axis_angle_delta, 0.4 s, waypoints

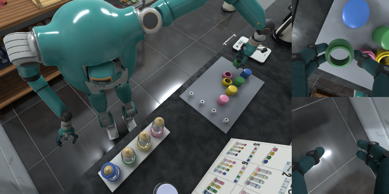R 149 -386 465, 35 -37 -86, -15 -93 34, 61, tips 0 -39 145, 12 39 146, -12 39 146. L 250 752 873, 1 0 -100, 73 -68 0, 44, tips 0 31 145, 12 -30 146, -12 -30 146. Base. Camera 598 -35 1536, -46 23 -86, 41 91 3

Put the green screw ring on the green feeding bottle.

right position: 0.0 0.0 0.0; gripper: 6.1; thumb: 0.0 0.0 0.0; index: 0.0 0.0 0.0; middle: 0.0 0.0 0.0
left position: 3.5 -12.2 5.4; rotation: -0.03 0.00 1.00 20.6; gripper: 2.9; thumb: 0.0 -1.8 -0.5; index: 0.0 1.4 -0.3; middle: 0.0 1.3 -0.3
